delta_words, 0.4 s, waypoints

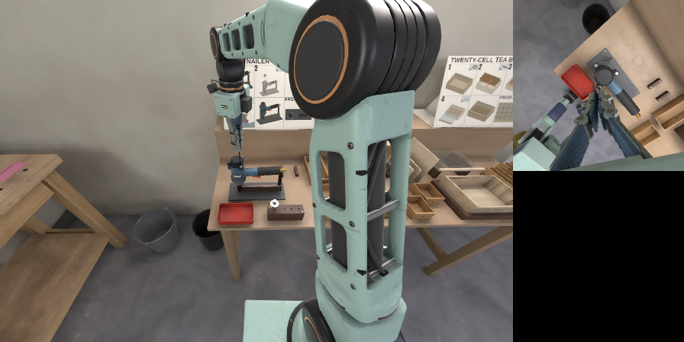R -64 364 501, 0 100 0, 39 0 92, 3. Base. Camera 1473, 0 70 72, 100 0 0

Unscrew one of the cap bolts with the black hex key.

R right 1 up 2 tipaway 0 close 3 B500500500
